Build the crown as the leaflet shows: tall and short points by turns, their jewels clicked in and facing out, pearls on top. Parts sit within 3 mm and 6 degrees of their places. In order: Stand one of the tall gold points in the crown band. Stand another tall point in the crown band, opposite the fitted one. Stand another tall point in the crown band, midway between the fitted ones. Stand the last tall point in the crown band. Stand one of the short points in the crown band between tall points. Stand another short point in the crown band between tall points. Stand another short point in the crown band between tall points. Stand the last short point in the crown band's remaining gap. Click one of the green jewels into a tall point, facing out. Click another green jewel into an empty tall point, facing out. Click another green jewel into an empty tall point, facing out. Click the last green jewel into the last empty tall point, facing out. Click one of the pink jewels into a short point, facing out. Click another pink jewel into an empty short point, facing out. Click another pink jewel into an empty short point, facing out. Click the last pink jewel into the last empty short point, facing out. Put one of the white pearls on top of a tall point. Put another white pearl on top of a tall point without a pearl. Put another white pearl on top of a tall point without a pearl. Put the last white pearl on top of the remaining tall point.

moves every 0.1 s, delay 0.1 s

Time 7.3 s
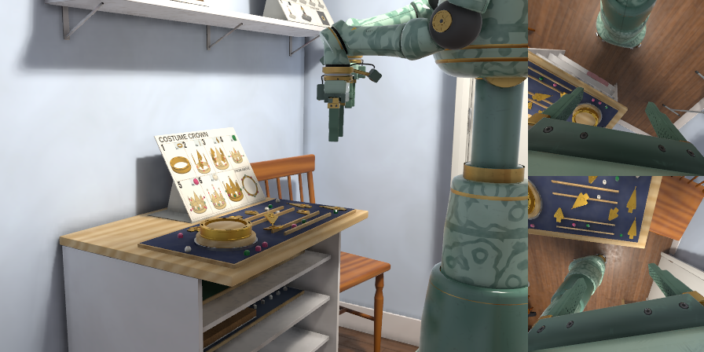C510 R570527685501600500523499597110e637447684 L544539571500600500478500402110e591481516

hold
Le496500497
Le490499492
Le487498490
R500499499
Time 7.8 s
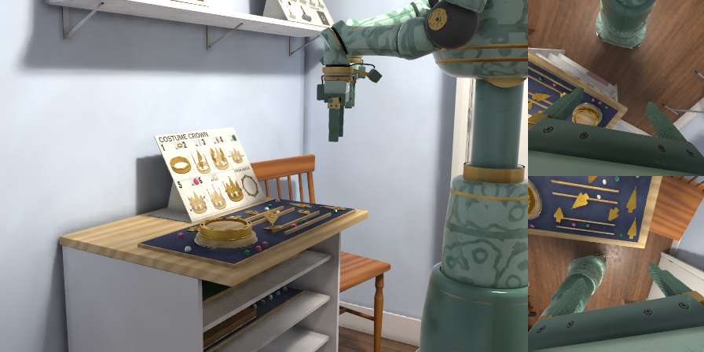C510 R570527686501600500523500597110e637448684 L544540572499600500478499402110e587480514

hold
hold
hold
B501498498
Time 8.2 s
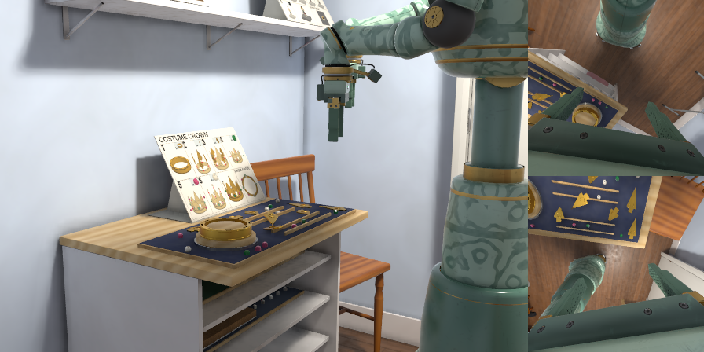C510 R570527685501600500523500597110e637448684 L544540572499600500478500403110e587480513

B505493494
B509485489
B513478483
L500500503 B517472478
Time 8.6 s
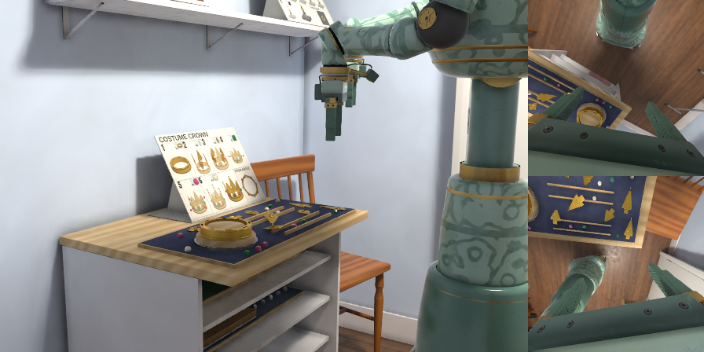C510 R571526691501600501525499597110e638448687 L542539578499600500475500403110e585480518

B521466473
B524461469
B526457466
B527454464
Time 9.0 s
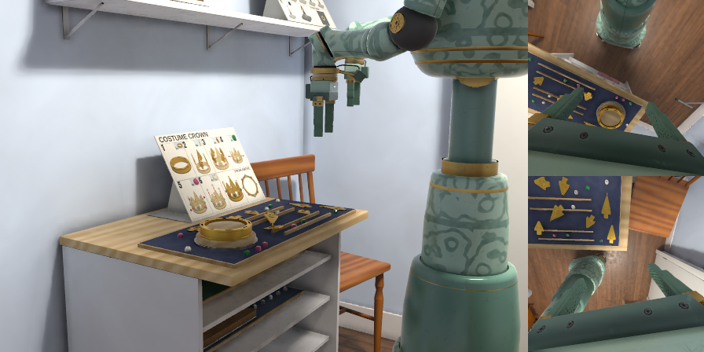C510 R579527717501600500535499594110e646448707 L539540607500600500466500406110e575480545

B528452463
B528452463
B527454464
B526456466
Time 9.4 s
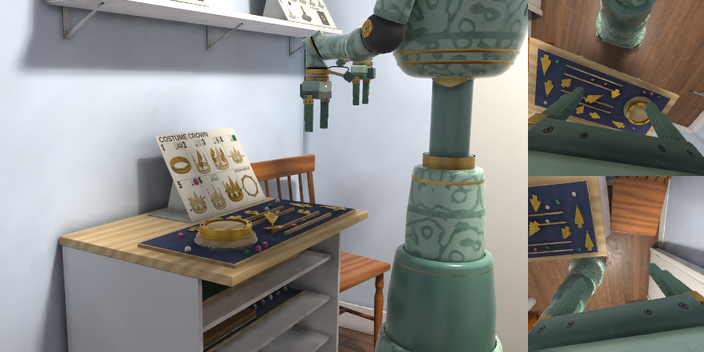C510 R589527743501600500544500590110e653448723 L538540637500600500457500410110e568480567

B524459469
B522464472
B519470476
B514476481
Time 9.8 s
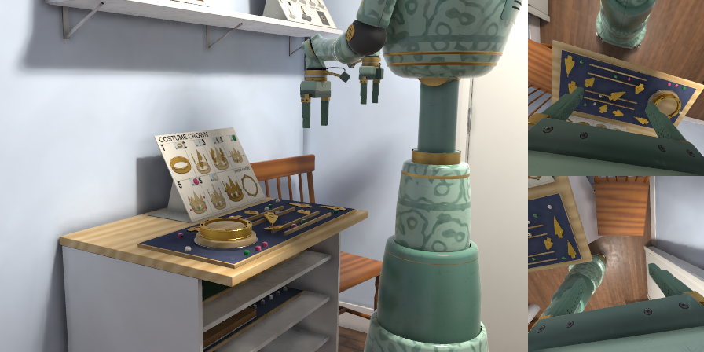C510 R602527767501600500553500585110e665448743 L541540667499600500448499415110e563480597

B510483487
B506491493
hold
hold
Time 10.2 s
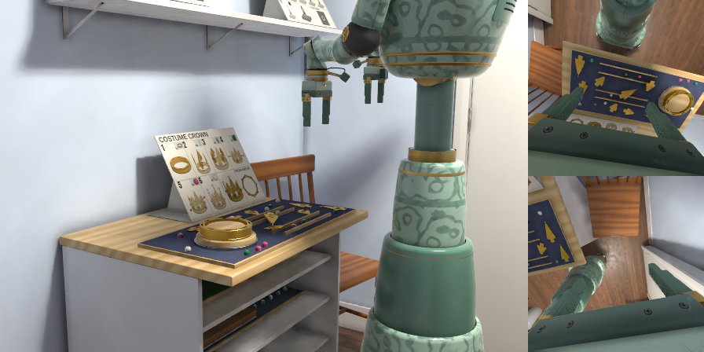C510 R606527772501600500555500584110e668448747 L542540674499600500446499416110e563480604

hold
hold
hold
hold
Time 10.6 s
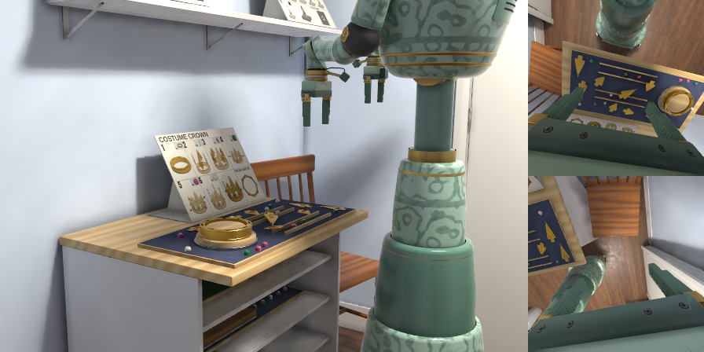C510 R605527772501600500555499584110e668448747 L542540674499600500446500416110e563480604

hold
hold
L499497499501506500500
L497494500503513501500
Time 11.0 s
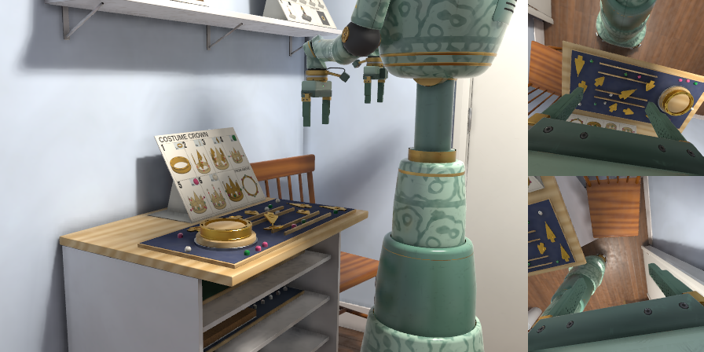C510 R605527772501600500555499584110e668448747 L542539673500600500445500417110e563480604

L493491500505522502500
L491488500506530503460
L490486499507535504460
L490485499507537506460
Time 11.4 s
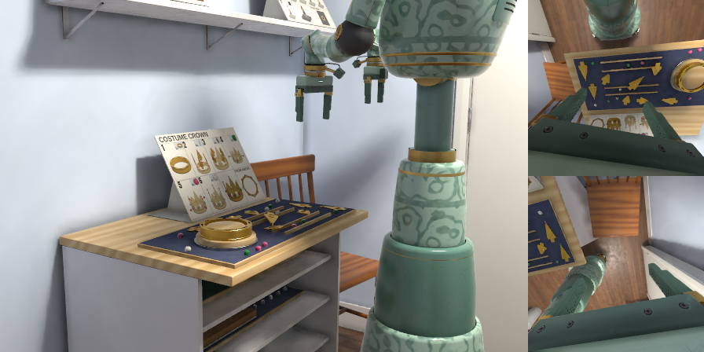C510 R605527772501600500555500584110e668448747 L539535674497600508418502443084e558480599

L490486499507537507486
L489486500507538508500
L489485500507538509500
L490486499506537510500
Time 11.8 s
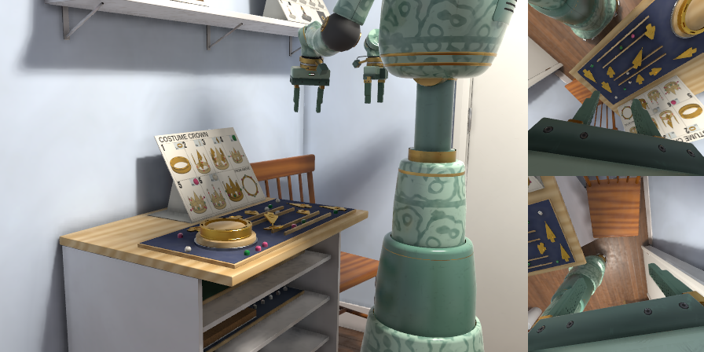C510 R605527772501600500555500584110e668448747 L533528674494597523400493505056e545477589

L489486499506537512500
L489486500506537513500
L490487500505536514500
L490487500505536516500
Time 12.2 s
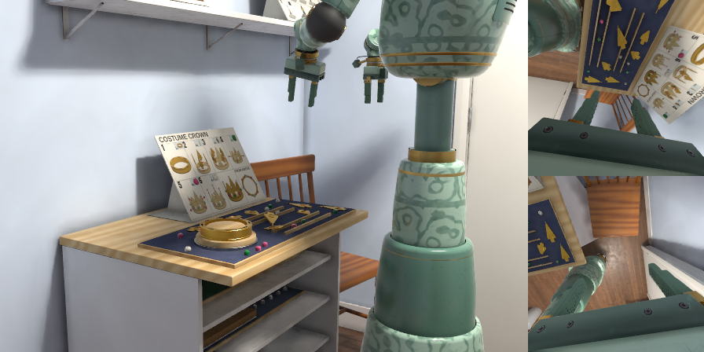C510 R605527772501600500555500584110e668448747 L529522673492594534417475550056e538473583

L489486500505536517500
L489487499505535518500
L489487499505534519500
L489487499504534520500
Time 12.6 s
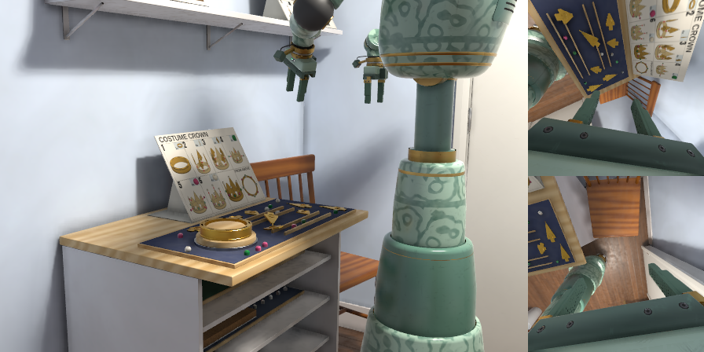C510 R605527772501600500555500584110e668448747 L524516673488587547471451582056e529466575

L489488499504533521500
L490488500504532522500
L490488500503532523500
L489489499503531524500
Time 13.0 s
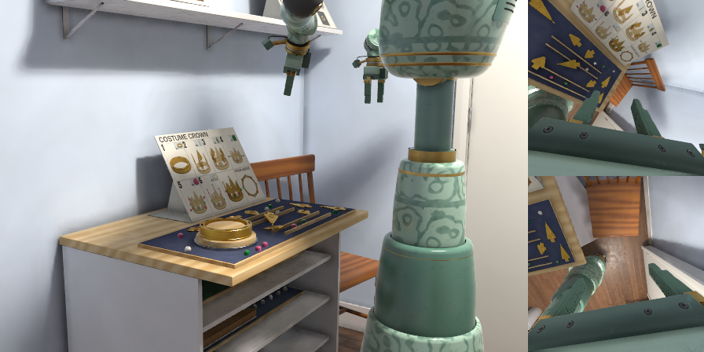C510 R605527772501600500555500584110e668448747 L520511673486581557523447582056e524460571

L489489499503530525500
L490489499503529526500
L490489500503528527500
L490489500502528528500
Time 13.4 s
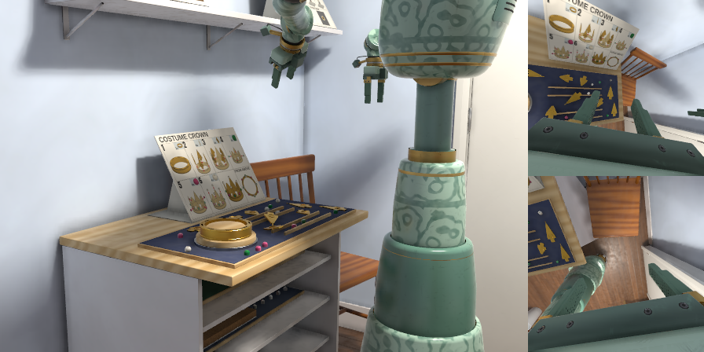C510 R605527772501600500555499584110e668448747 L515507673484573567574464557056e519453566

L490490499502526528500
L491492499502522526500
L492493500502518522500
L494494500501514518500
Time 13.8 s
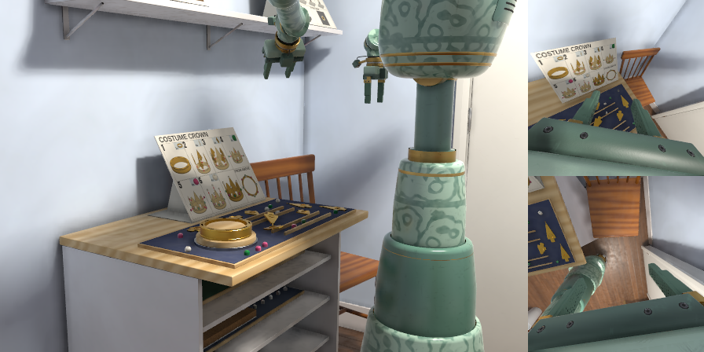C510 R605527772501600500555499584110e668448747 L511503673482564575597499524056e516447563

L496496499500510512500
L497497500501506508500
L499499500501503504500
hold
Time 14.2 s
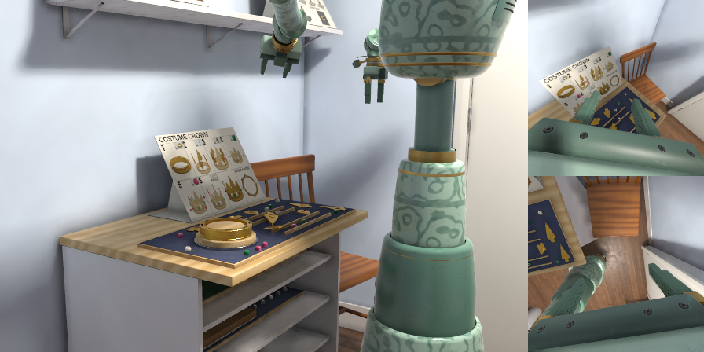C510 R605527772501600500555499584110e668448747 L509501673482560578598516511056e515445562

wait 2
L500500499
L500501499
Re501501501 L500503500e499502501
Re502502502 L500505500e498503502
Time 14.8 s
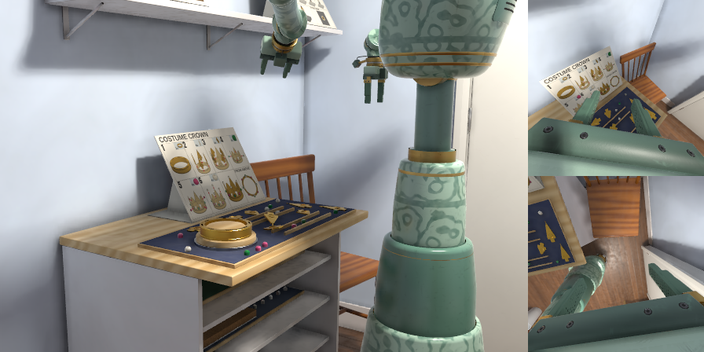C510 R605527772501600500555499584110e668448747 L509501673482560578598516511056e515445562

R500499500e502503502 L500506500e498504501
Re502503502 L500506500e498505501
Re502504502 L500508500e499507501
Re503504503 L500509499e499509501
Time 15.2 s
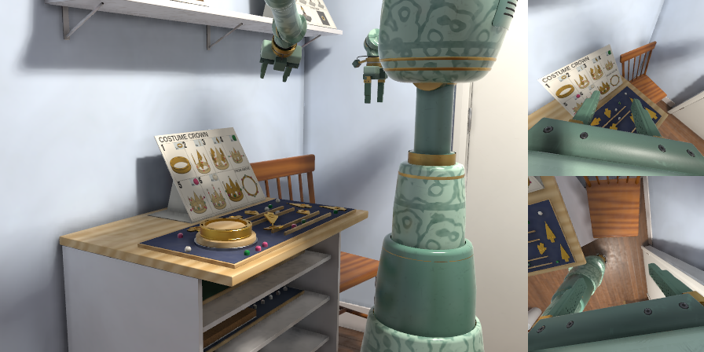C510 R605527772501600500555499584110e669449748 L509505673482560578598516511056e514447562

Re503505503 L501511499e499510501
R501499500e503505503 L501512500e499511501
Re503505503 L500512500e499512501
Re503506504 L500514500e498513501
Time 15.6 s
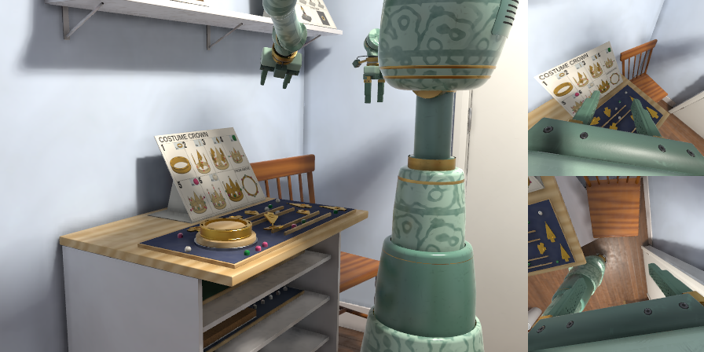C510 R605527772501600500555499584110e670451749 L509510673482560578598516511056e514451562

Re503507504 L500516500e498514501
Re503507503 L500516500e499515501
Re503507504 L500517499e499516501
Re503508504 L501518499e499517501
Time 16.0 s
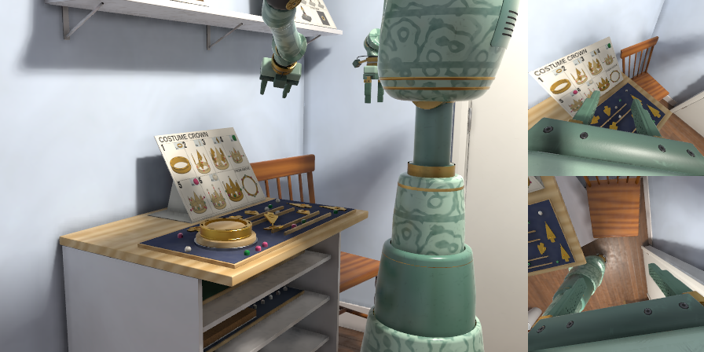C510 R605527772501600500555499584110e672454751 L509517673482560578598516511056e513457563

Re503508504 L500519500e499518501
Re503508504 L500519500e499519501
Re503509504 L500520500e499520501
R500499499e503510503 L500521499e499520501
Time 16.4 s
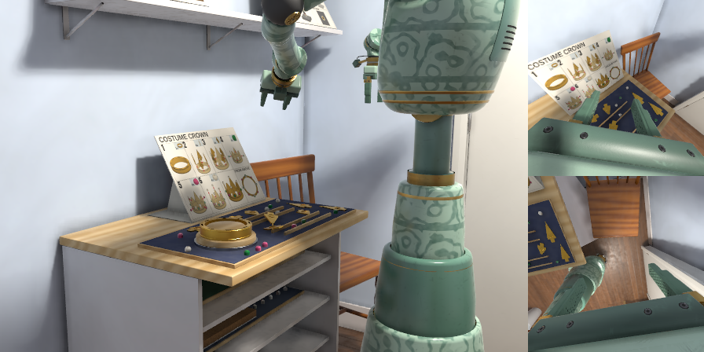C510 R605527772501600500555499584110e673458753 L509527673482560578598516511056e512468563

Re502509503 L500521499e499520501
Re502509503 L500522500e499520501
Re502509503 L500523500e499521502
Re502510503 L501523500e499521501
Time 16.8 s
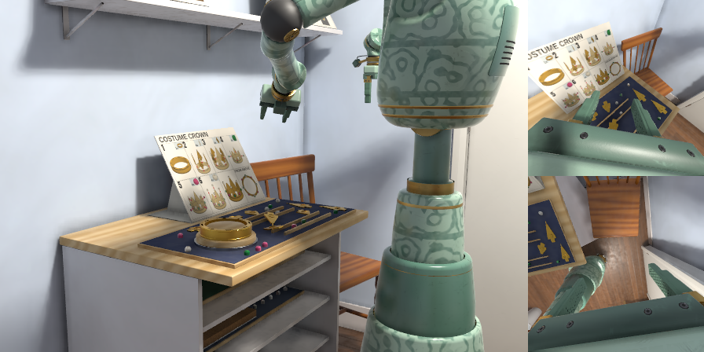C510 R605527772501600500555499584110e674461754 L509536673482560578598516511056e512474564

Re502510502 L501523499e499521501
Re501510502 L500520499e499520501
R501500500e501510502 L500518500e499519500
Re501510502 L500518500e498519501
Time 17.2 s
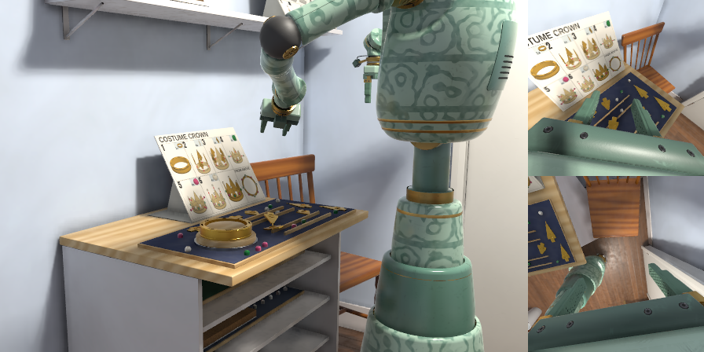C510 R605527772501600500555499584110e675466755 L509546673482560578598516511056e511485564

Re501510502 L500520500e498520501
Re501511502 L500521500e498521501
Re500512502 L500521500e498521501
Re500513502 L500521499e498521500
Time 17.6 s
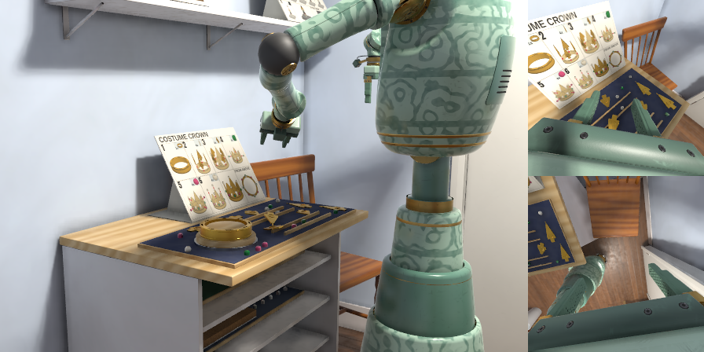C510 R605527772501600500555499584110e675471756 L509556673482560578598516511056e511494564

Re500513502 L501521499e498521500
Re500514502 L501521500e498521501
Re499514501 L500520500e498521501
Re499514502 L500519500e498520500
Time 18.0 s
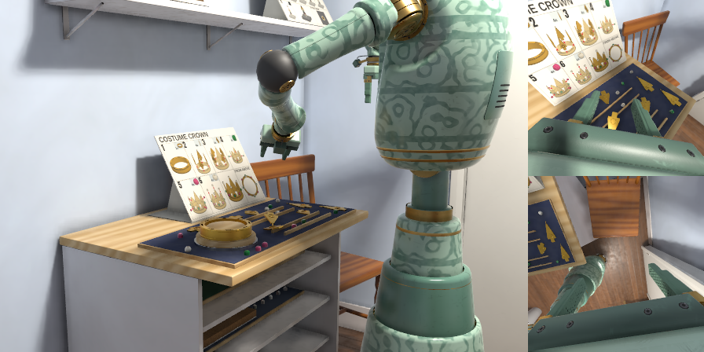C510 R605527772501600500555499584110e675477756 L509565673482560578598516511056e510504564

Re499514502 L500519500e498520500
R501500499e499515502 L500519500e497520501
Re498516502 L500518500e496519500
Re497517502 L500516500e496519500
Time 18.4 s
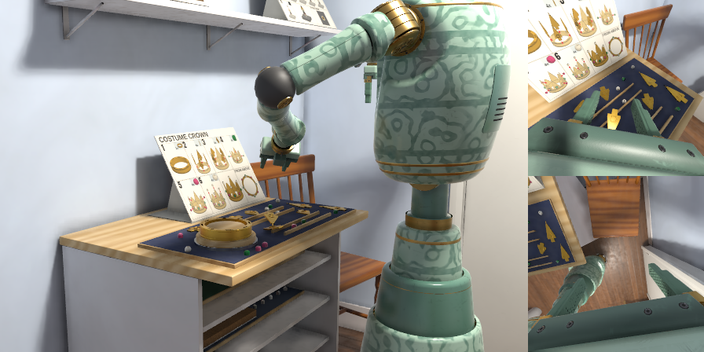C510 R605527772501600500555499584110e675483757 L509573673482560578598516511056e508512564

Re497516502 L500515500e497518500
Re497514502 L500515499e498516500
Re497513502 L500513499e498514500
Re497512502 L500512500e498513501
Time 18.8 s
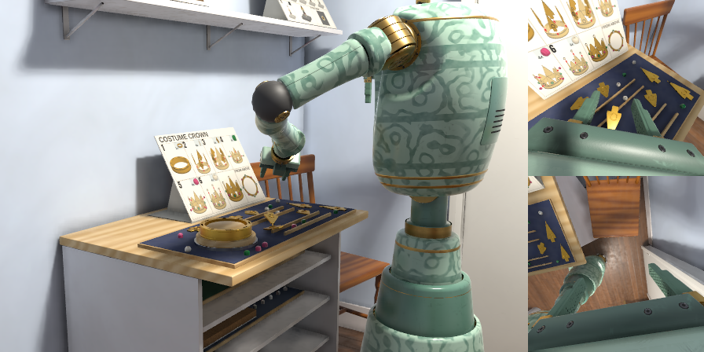C510 R605526772501600500555499584110e674488758 L509579673482560578598516511056e507518564

R500501500e497511502 L500512500e498512501
Re497510502 L501510500e498511501
L501509500e499510500
Re498507501 L500508500e499508500
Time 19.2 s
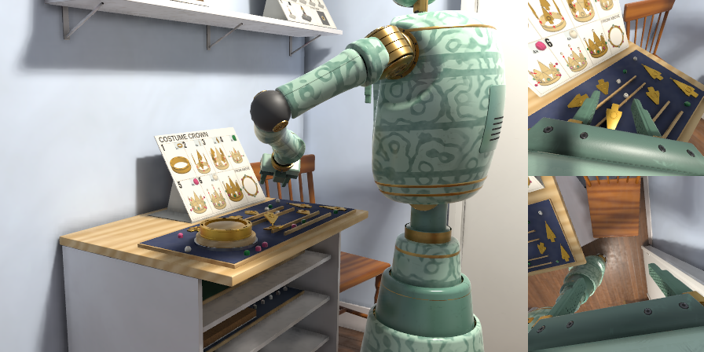C510 R605527772501600500555499584110e673493759 L509584673482560578598516511056e506524564

L500506499e499506500
R500501500 L500505499e499505500
L501504500e499504501
Le499502501
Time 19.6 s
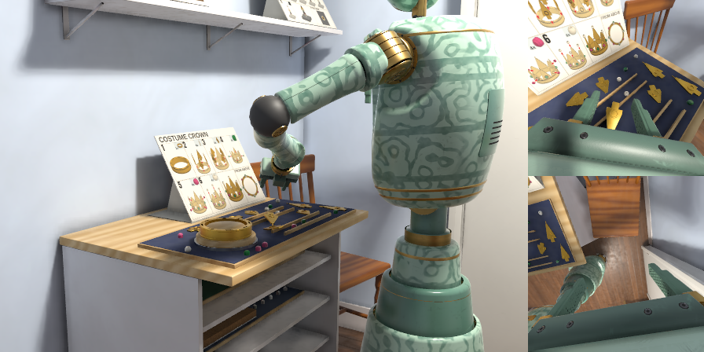C510 R605527772501600500555500584110e672495759 L509587673482560578598516511056e506526564

R501500499
hold
hold
R500500500
hold
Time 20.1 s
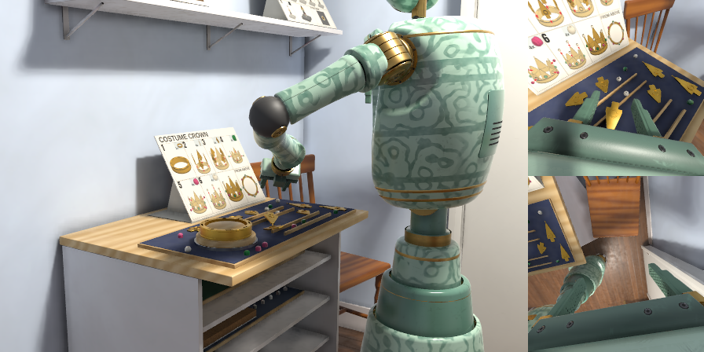C510 R605527772501600500555499584110e672496759 L509587673482560578598516511056e506527565

L500502500
L500508502499500500500
L500516504
L499524506
L499526508
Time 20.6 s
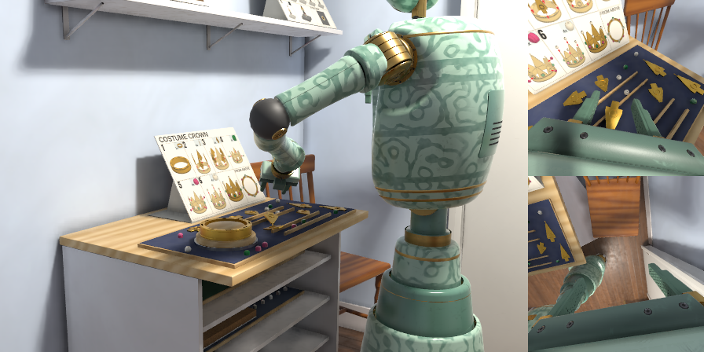C510 R605527772501600500555500584110e672496759 L509591674482560578598516511056e506529566

L499521507
L499513505
L500505503
hold
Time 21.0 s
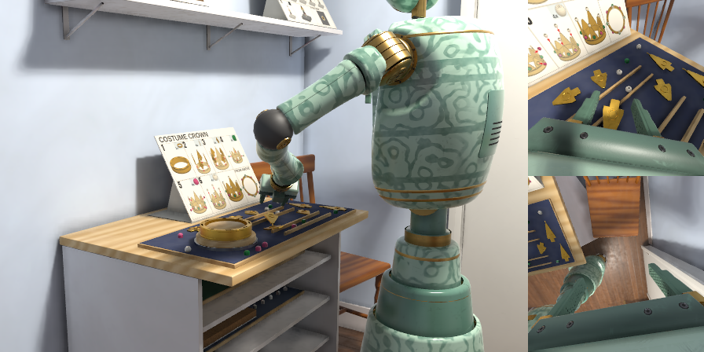C510 R605527772501600500555500584110e672496759 L509600677482560578598516510056e508534571

hold
L500503501500501501476
L499506503500502501500
L499510504500502501500
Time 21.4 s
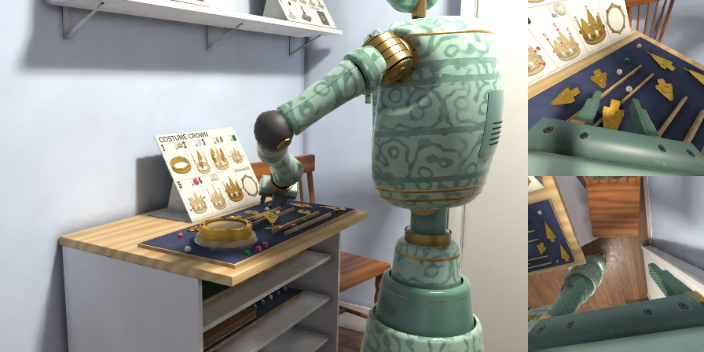C510 R605527772501600500555500584110e672496759 L509601678482560578598516510036e508535571

L499512506500502501500
L499513506
L499511505
L499508503
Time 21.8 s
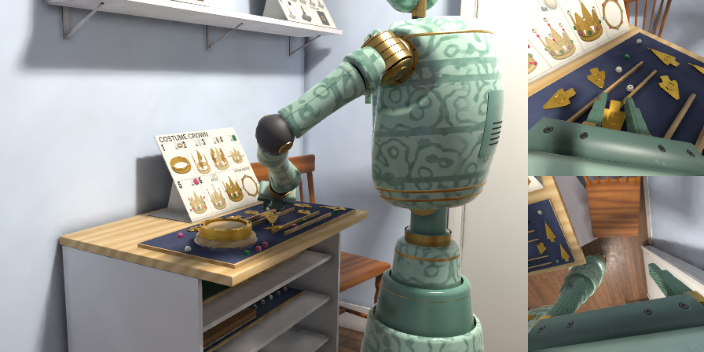C510 R605527772501600500555499584110e672496759 L508606680483560578598518507032e509538575

L500505502
hold
hold
L500500500500500500468
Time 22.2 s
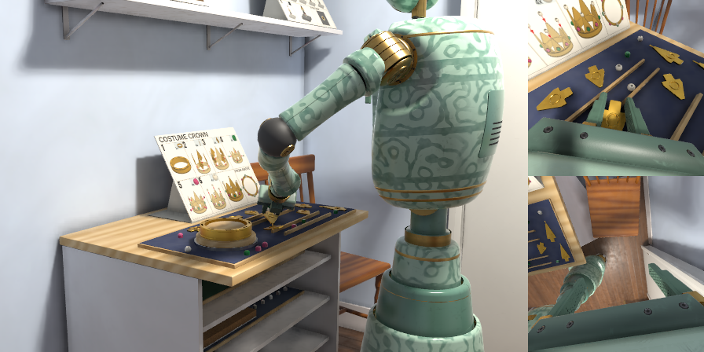C510 R605527772501600500555500584110e672496759 L508608681483560578598518507032e510539576

hold
hold
hold
hold
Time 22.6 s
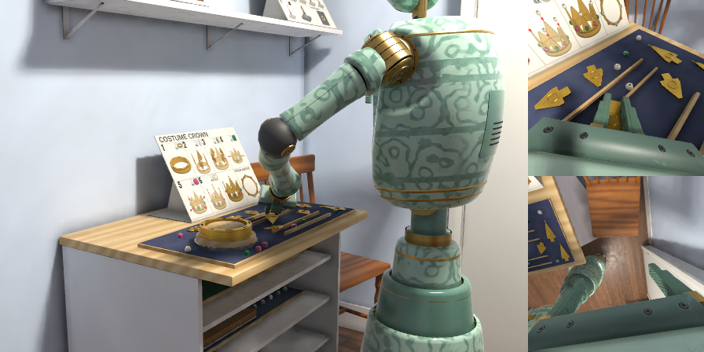C510 R606527772501600500555500584110e672496759 L509608681484560578598517507019e510539576

hold
L497496500500498500500
L497492500499497499500
L498490500497495497500
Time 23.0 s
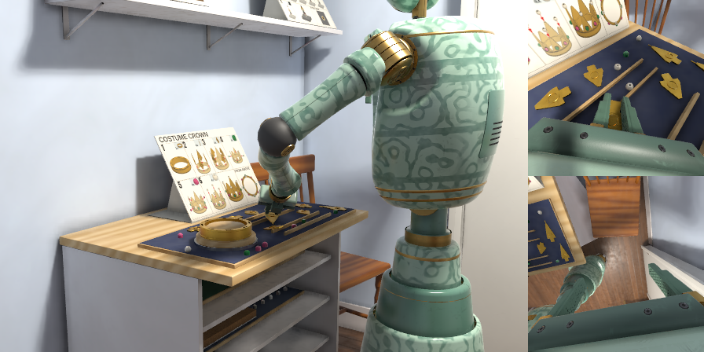C510 R605527772501600500555500584110e672496759 L508608681484560578598516508019e510539576

L501490498495492493500
L503492497494489490500
L503494496493486489500
L502495496491484488500
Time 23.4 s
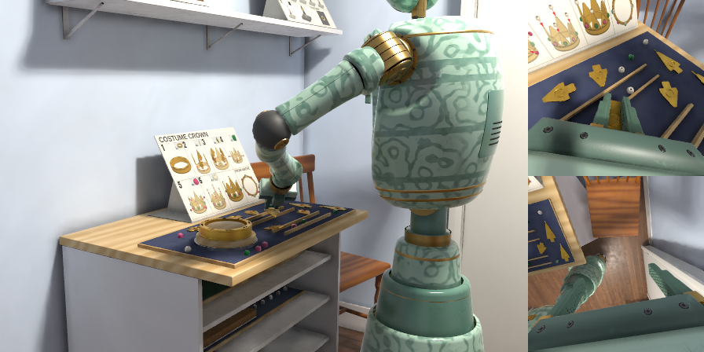C510 R605527772501600500555500584110e672496759 L508604680481567572598508519019e507535577

L502496496491482488500
L502497496491481489500
L503498496492481490500
L502499496492480491500
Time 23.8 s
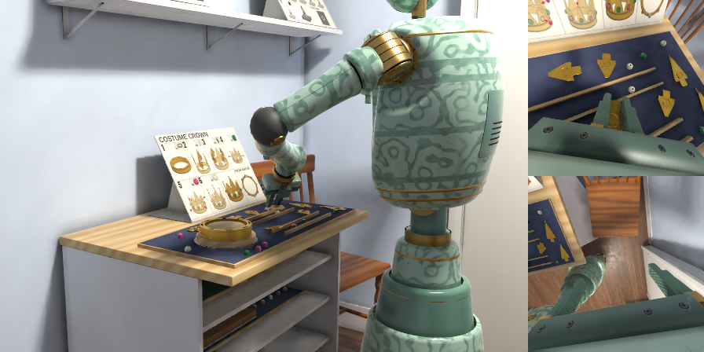C510 R605527772501600500555499584110e672496759 L509602678476580555588494547019e506533583

L502499496492479492500
L502499495492479493500
L503499495492479494500
L502499496493478495500
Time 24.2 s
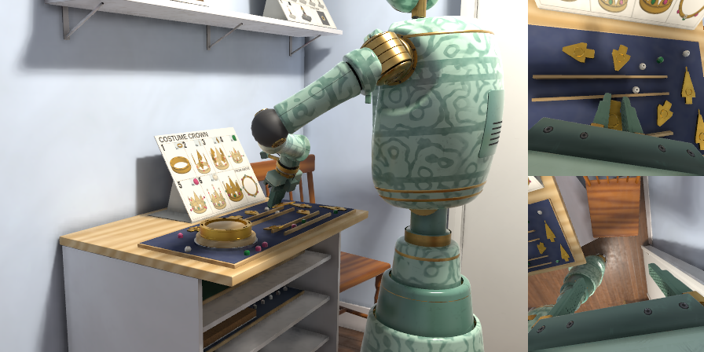C510 R605527772501600500555499584110e672496759 L510602677473588539571491570019e507535588

L502500496493478497500
L502500496493478498500
L503500496494477498500
L502500496494477500500
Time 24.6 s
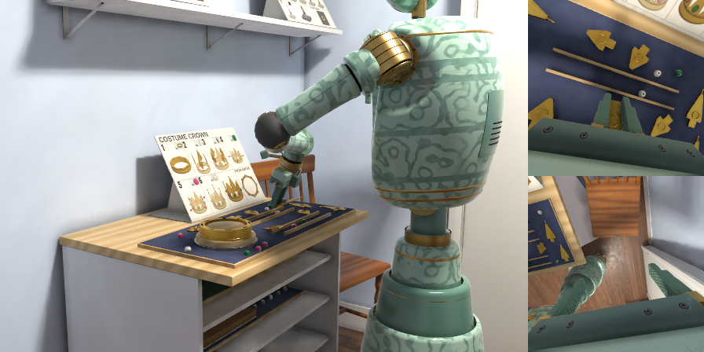C510 R605527772501600500555499584110e672496759 L511602675468593520543495590019e509537596

L502500496494477501500
L502500496494477502500
L502500495495478503500
L502500495495478504500
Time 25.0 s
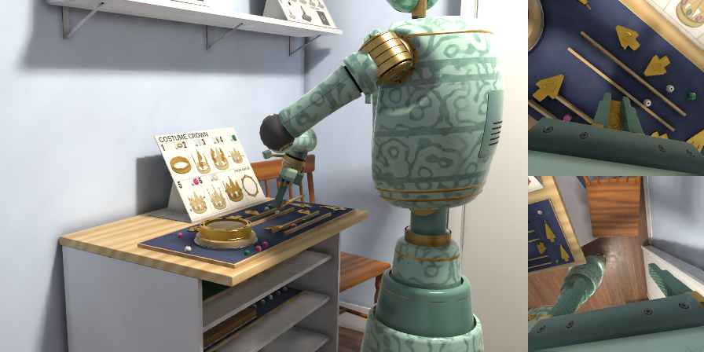C510 R605527772501600500555499584110e672496759 L512602673464593500509504600019e512539605

L503501496495477505500
L503501496495478506500e513505520
L502501496495478507500e512504519
L502502495496478508500
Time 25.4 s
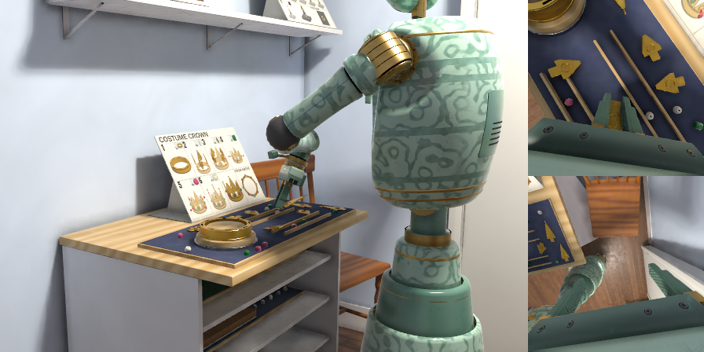C510 R605527772501600500555499584110e672496759 L513603671461590480475510596019e516541613

L502503495496479510500
L502503496496480511500
L503504496496480511500
L503505496497481512500
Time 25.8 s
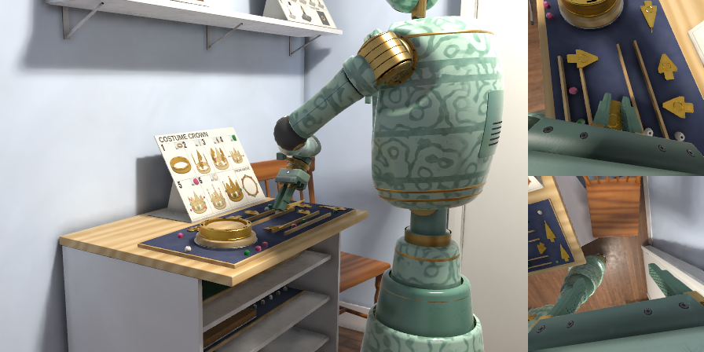C510 R605527772501600500555499584110e672496759 L514604669458581459441509580019e523541624

L502507496497484511500
L501510496498487509500
L501511497499490508500
L501511499499495505500
